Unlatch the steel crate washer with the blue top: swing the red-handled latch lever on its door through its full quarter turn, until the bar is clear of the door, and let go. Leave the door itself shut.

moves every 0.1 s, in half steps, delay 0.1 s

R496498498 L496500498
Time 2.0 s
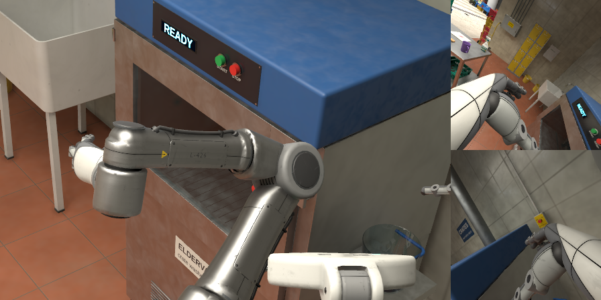C535 R624715552445528579573470561104t509490633i525612635m507613635r489613631e700751462 L463697531536537586593489465104t509510633i525388635m506387635r489387631e539696517

L491500509496496500500t501496501i500504501m500504500r500504500e501526512
L484500529490488497500t501493501i500507501m500507500r500507500e498558526
R498498498 L474504557486480495500t502490500i500510500m500510500r500510500e489594541
L465506578484472495500t502490500i500510500m500511500r500510500e473624552
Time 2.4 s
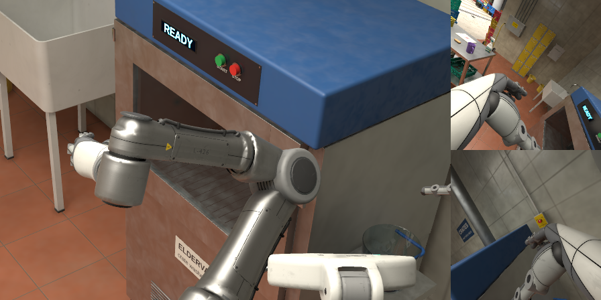C535 R624715552445528579573470561104t509490633i525612635m507613635r489613631e700751462 L460698538530542586596485474091t510502634i525396636m506394635r489394631e537707522

L462510592486466495500t502491500i500510500m500511500r500511500e471630544
L462512598490464495500t502491500i500510500m500511500r500511500e474624532
L466514596498464498500t502490500i500510500m500511500r500511500e468622524
L470520594504464500500t501491500i500508500m500505500r500505500e471616514
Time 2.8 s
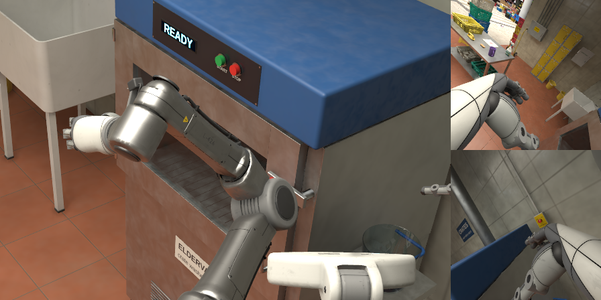C535 R624715552445528579573470561104t509490633i525612635m507613635r489613631e700751461 L451701562505550587598482504062t512489634i525410636m506410635r489410631e530732530

L474526595512464503500t501496500i500503500m500504500r500505500e476618505
L480530593518466503500t500501500m500501500e476616499
L487534587524470505500t500494499i500504499m500504499r500502500e477612491
L491538580530472508500t500499500i500501500m500501500e465614486
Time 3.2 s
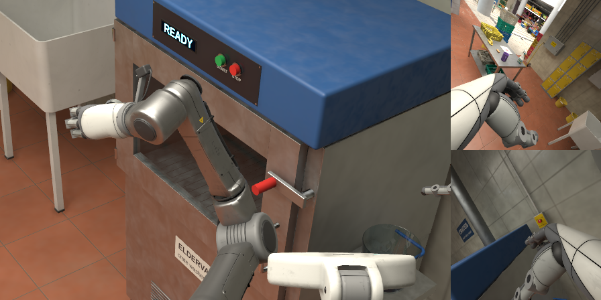C535 R625715552445528579573470561104t509490633i525612635m507613635r489613631e700751461 L448707580485541590596483524057t513486634i525413636m506413635r489413631e525755531

L496540570534478508500t500495500i500503500m500502500e457618479
L498544564538484508500t500502500i500499500m500499500e450618473
L503544556540490508500t500501500e444608469
L507544551540496508500e440602464
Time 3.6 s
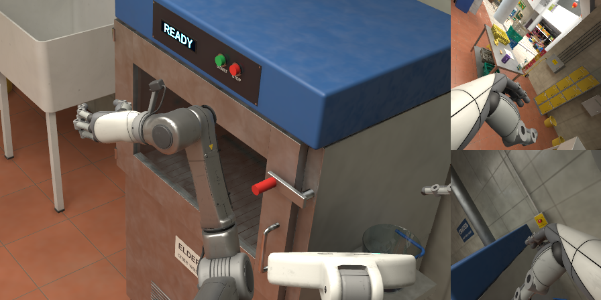C535 R624715552445528579573470561104t509490633i525612635m507613635r489613631e700751461 L448716596470512595593480532055t513485634i525414635m506413635r489413631e514779526

L511544543540502508500e436594460
L514546539540508506500e433586456
L514546533538512506500e427578453
L514544529536518504500e423568453
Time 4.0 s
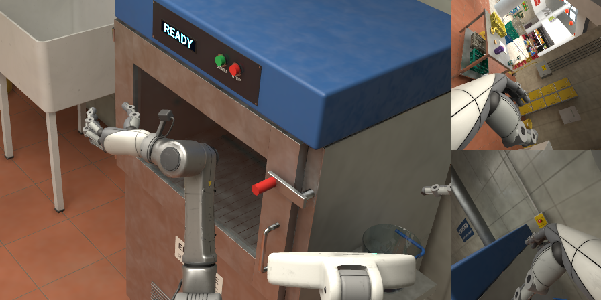C535 R625715552445528579573470561104t509490633i525612635m507613635r489613631e700751461 L451724604473488596594477524055t513485634i525414635m506413635r489413631e500797517

L515542525534522504500e421560451
L515542521530526502500e439552452
L517542517526530502500e461546454
L521540515524534501500
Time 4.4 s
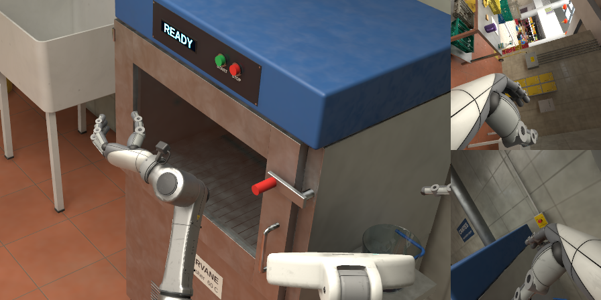C535 R624715552445528579573470561104t509490633i525612635m507613635r489613631e700751461 L456733609490466594597476501055t513485634i525414635m506413635r489413631e487809507

L523540513522534501500
L525540510518536501500
L526538508514538501500e488530461
L526534504514538501500e486524465
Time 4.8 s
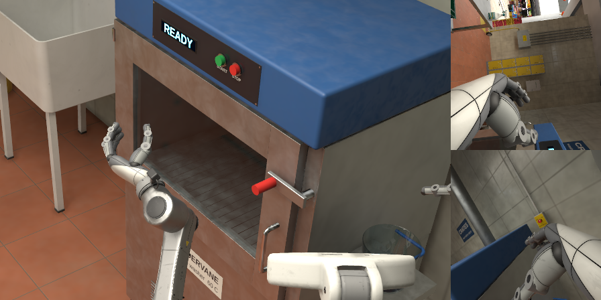C535 R624715552445528579573470561104t509490633i525612635m507613635r489613631e700751461 L462741612514454588594477473055t513485634i525414635m506413635r489413631e484816498

L528532502510538501500e484522467
L528532500506538500500e482518471
L528526498504538500500e470512474
R498498498 L528524496498538500500e447506475
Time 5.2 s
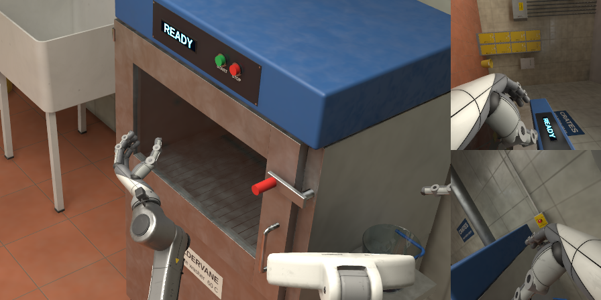C535 R624715552445528579573470561104t509490633i525612635m507613635r489613631e700751461 L470749613537450578582479447055t513485634i525414635m506413635r489413631e479820491

L530522494492538500500e429498476
L531520492488538499500e417490479
L533520492484536497500e415484483
L535518490480534497500e419478487
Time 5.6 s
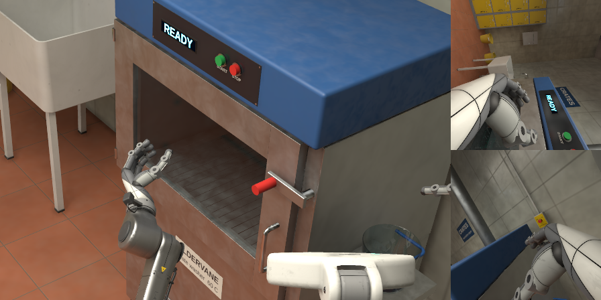C535 R624715552445528579573470561104t509490633i525612635m507613635r489613631e700751461 L478755611556454569565472429055t513485634i525414635m506413635r489413631e464819486

L537516490476532499500e420468491
L541514488474530498500e414458495
L541514486472528498500
L541514484470526498500
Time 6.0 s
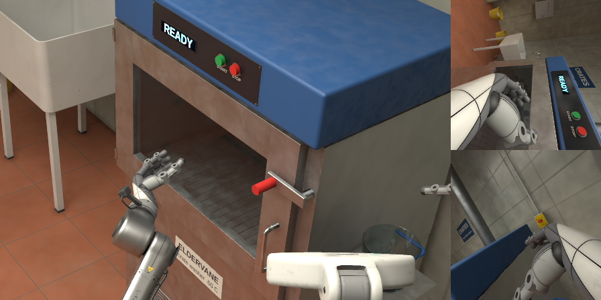C535 R624715552445528579573470561104t509490633i525612635m507613635r489613631e700751461 L488760609570466562546454424055t513485634i525414635m506413635r489413631e448812485

L543512485468524498500
L547510483466522498500
L549510483466518500500e469456522
L551508481466516500500e492470530
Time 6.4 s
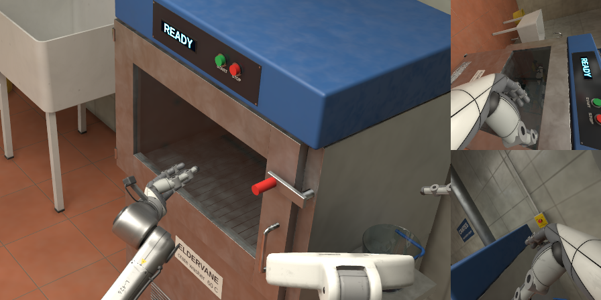C535 R624715552445528579573470561104t509490633i525612635m507613635r489613631e700751461 L496764606577477559535438430055t513485634i525414635m506413635r489413631e438803487

L553508481464514498500e500472534
L555508481462512498500
L555510479462510500500
L555512477462508500500
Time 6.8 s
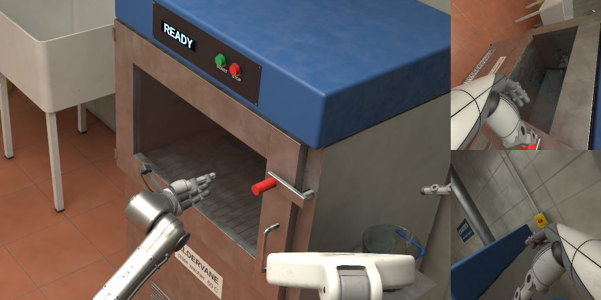C535 R624715552445528579573470561104t509490633i525612635m507613635r489613631e700751461 L508767602582492557528420447055t513485634i525414635m506413635r489413631e439798494

L557512479462504500500e545492549
L561510480462502502500e575512553
L557508481466500502500e581514549
L547506485474500502500e574512539
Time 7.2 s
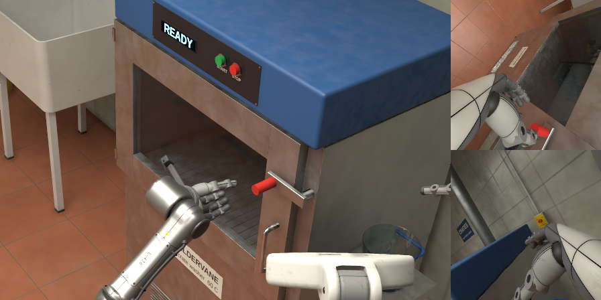C535 R624715552445528579573470561104t509490633i525612635m507613635r489613631e700751461 L521771598582507556528409471055t513485634i525414635m506413635r489413631e451799503

L529504488484500501500e553508525
L510500493
L500498498498500500500
hold
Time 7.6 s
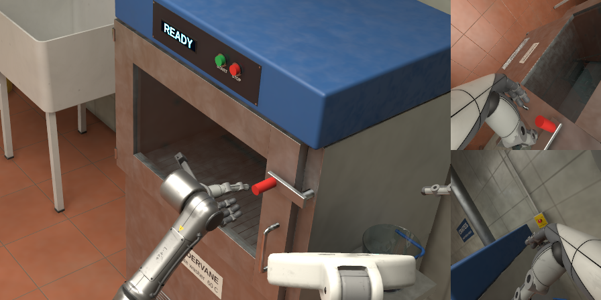C535 R624715552445528579573470561104t509490633i525612635m507613635r489613631e700751461 L525772596582512555529407478055t513485634i525414635m506413635r489413631e458800506

hold
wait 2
L498496496
hold
hold
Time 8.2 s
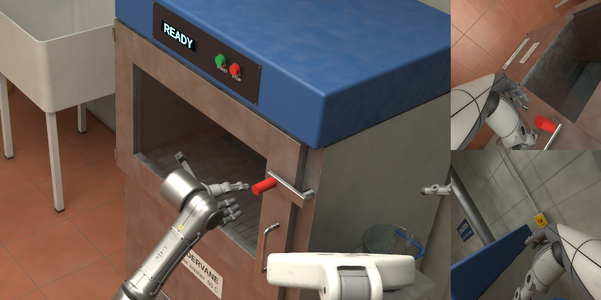C535 R624715552445528579573470561104t509490633i525612635m507613635r489613631e700751461 L525772596582512555529407478055t513485634i525414635m506413635r489413631e458800506

L500498500
L515500513t501496500i500504500m500503500r500504500e531504512
L532502526t501495500i500505500m500504500r500505500e559508520
L542502533i500505500m500504500r500505500e561502524
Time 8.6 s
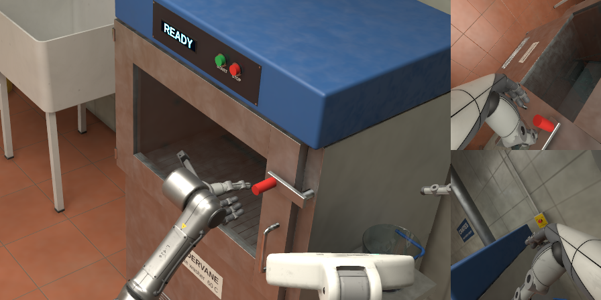C535 R624715552445528579573470561104t509490633i525612635m507613635r489613631e700751461 L528772599583512555528407478050t513482634i525417635m506415635r489416631e464801508

L544502535t501496500i500505500m500504500r500505500e563500524
L540502531i500505500m500504500r500505500e565502520
L533502522t500497500i500505500m500504500r500505500e551500515
L525502516t500497500i500505500m500504500r500505500
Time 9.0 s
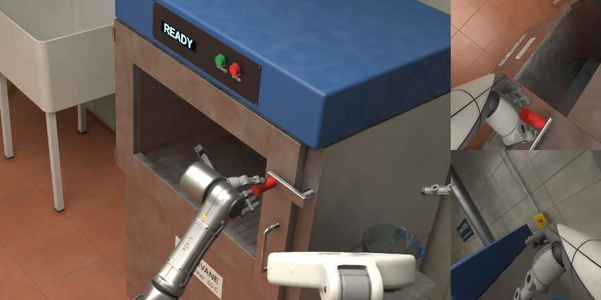C535 R625715552445528579573470561104t509490633i525612635m507613635r489613631e700751461 L537773606583512555529407478040t514478634i525423635m506420635r489422631e476800512

L517500511t501497500i500505500m500504500r500505500
L512498507t501497500i500505500m500504500r500505500
L506498504t501497500i500505500m500504500r500505500
L502498500t501497500i500505500m500504500r500505500
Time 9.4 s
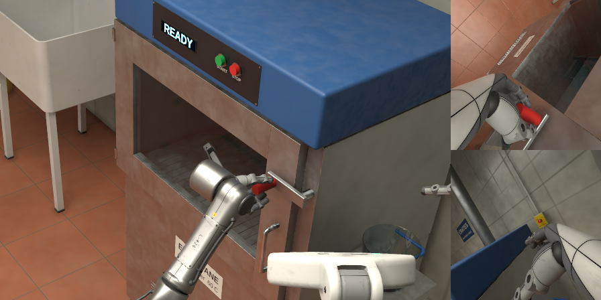C535 R624715552445528579573470561104t509490633i525612635m507613635r489613631e700751461 L540773608582512555529407478031t514474634i525429635m506425635r489428631e478799514

L500498498t501497500i500505500m500504500r500505500
Lt501497500i500505500m500504500r500505500
Lt501497501i500501500m500504501r500505500
Lt501497501m500504501r500505500
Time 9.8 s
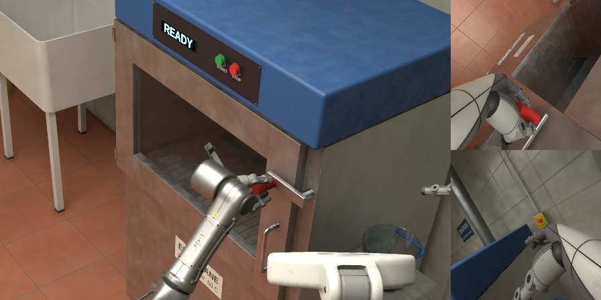C535 R624715552445528579573470561104t509490633i525612635m507613635r489613631e700751461 L541773609582512555529407478023t515471634i525433636m506430635r489435631e479799514

Lt501496500m500505500r500505500
Lt500499500m500506500r500505500
Lm500503500r500505500
L498496498502500500500t501490498i499506499m500502499r500499500
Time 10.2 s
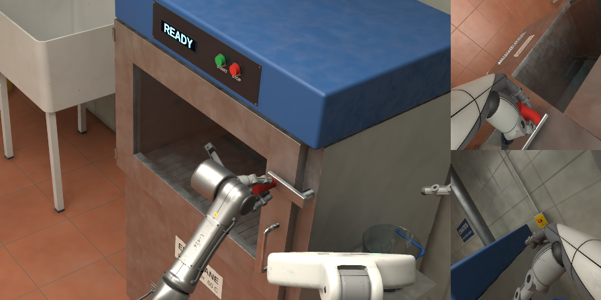C535 R624715552445528579573470561104t509490633i525612635m507613635r489613631e700751461 L541773608582512555529407478021t515470635i525432636m506434636r489441632e479800514

L500488498508500504500t502483495i499509497m500503497r500498500
L500476496513502509500t502483495i499510497m500504497
L502462494521502513500t501485495i499512496m500507497
L505454490527504518500t501485496i498514496m500509497
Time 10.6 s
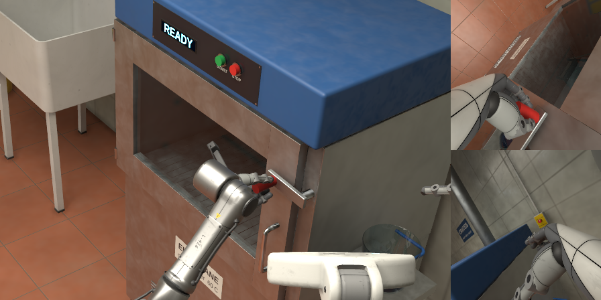C535 R624715553445528579573470561104t509490633i525612635m507613635r489613631e700751461 L541768608582513556536413467018t516466634i526431636m506432636r489439632e478799514

L507450484529504518500t501483494i497515495m500510496
L511452481529504518500t501482494
L517458477529506520500t501482494
L520462471529506520500t501482494m500511495e488492503
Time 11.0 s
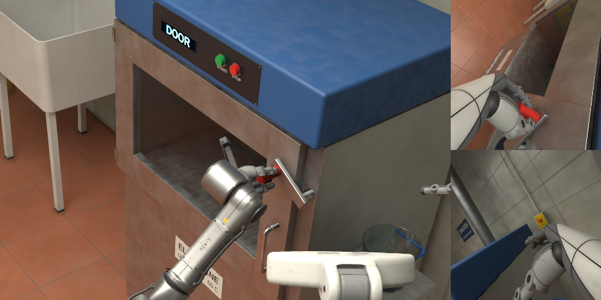C535 R624715553445528579573470561104t509490633i525612635m507613635r489613631e700751461 L544759605582513556547428448018t516465634i525432636m507430636r489439632e476797515

L524466467527506518500t501483494e490496501
L526470464527506518500t501483494m499513495e494500498
L530478462527506518500t501483495e496506496
L533484460527506518500t501484495e496508494
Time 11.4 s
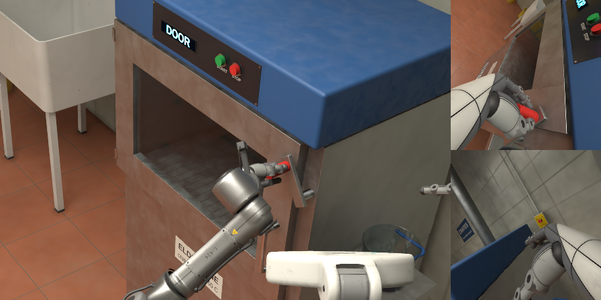C535 R624715552445528579573470561104t509490633i525612635m507613635r489613631e700751461 L549752598582512556553448433017t516465634i525433636m506430636r489439632e474796515

L533492458527506520500t501484495i498513496
L532498462527506518500t501483495
L526504470519504513500t501482494i498512496
L517506479511504509500t501482494
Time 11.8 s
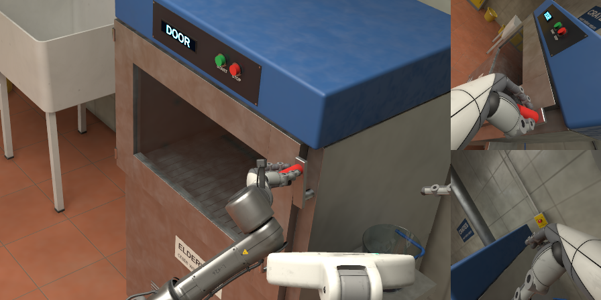C535 R624715552445528579573470561104t509490633i525612635m507613635r489613631e700751461 L554751592582512556557468424017t516466634i526434635m506431636r489439632e473798514

L509506489506502504500t501482494
Lt500483495
Lt500483495
Lt500483495
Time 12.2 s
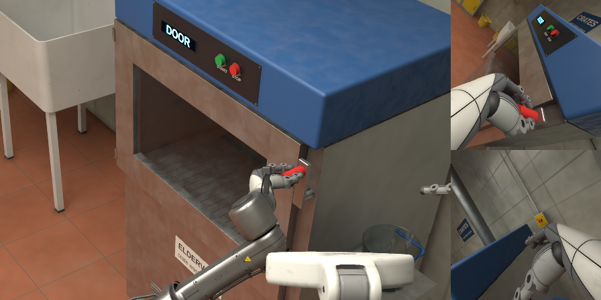C535 R624715553445528579573470561104t509490633i525612635m507613635r489613631e700751461 L554751592582511557557471423017t516465634i526434635m506430636r489439632e473799513

Lt500487496i498509497m500510496
L502504494t500496499i499503499m500504499
L498502494t500501500i500501500m500501500
L496500496i499500500m500500499r500499500
L492498496t500501500m500500499r500498500
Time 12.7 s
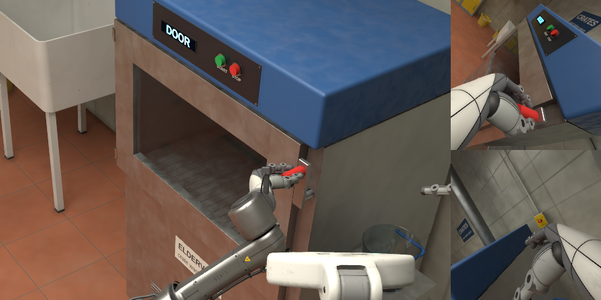C535 R624715552445528579573470561104t509490633i525612635m507613635r489613631e700751461 L554751591582512556557470423020t516466634i527432636m506428637r489439632e472799513

L483498489t500501499i500500499r500498500
L473498478t499503500i500498500m500499500r500496500e475502490
L460500467t499507500i500493499m500495499r500492500
L448500459t498510501i499489500m500492499r500490500
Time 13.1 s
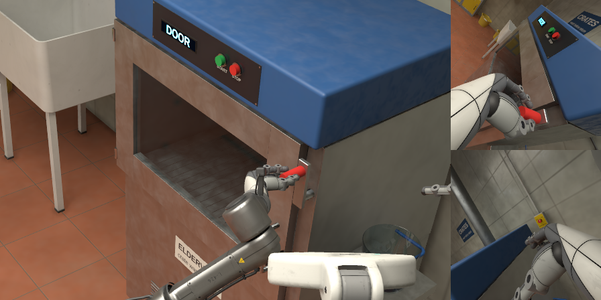C535 R624715552445528579573470561104t509490633i525612635m507613635r489613631e700751461 L547750586582512556557470423029t515471634i526427635m506424636r489432631e468799511

L434500458t498511500i499489500m500491499r500486500
L424498461t498511500i499490500m501491500r500485500e434506462
L421498473t498511500i499490500m501491500r500485500e430498462
L427500483t498511500i500490500m500490500r500486500e438498464
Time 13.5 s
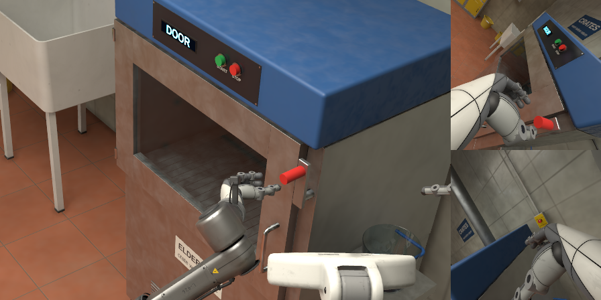C535 R624715552445528579573470561104t509490633i525612635m507613635r489613631e700751461 L532750580582512556557470423056t513485634i525413635m507412636r489414632e454801503

L444500493t498511500i500489500m500490500r500488500
L460498496t499508500r500492500
L480498499
hold
